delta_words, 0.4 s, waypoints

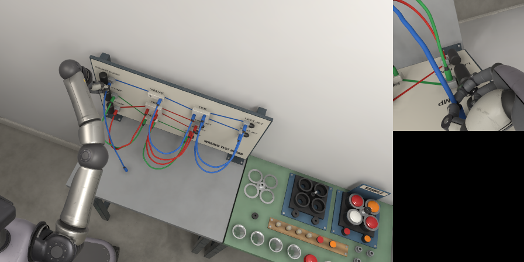R -208 1113 696, 84 51 21, -54 82 18, 0, tips 15 31 91, 16 46 92, 5 38 53, -8 36 47. Base. Camera 1443, 10 89 44, 99 -11 0

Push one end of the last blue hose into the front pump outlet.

R away 5t501515492i502486491m500500500r500499501
